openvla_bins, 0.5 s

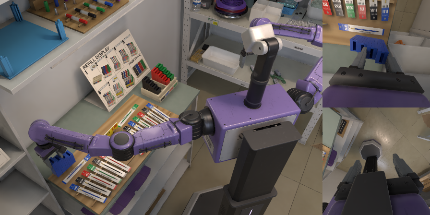R 451 -224 1522, 1 68 73, 96 -20 17, 94. L -474 233 1341, 1 68 73, -60 59 -54, 53. Base. Camera 1265, -1 -68 -73

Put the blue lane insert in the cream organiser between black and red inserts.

128 128 128 128 128 128 255 129 120 121 128 128 128 108 128 128 128
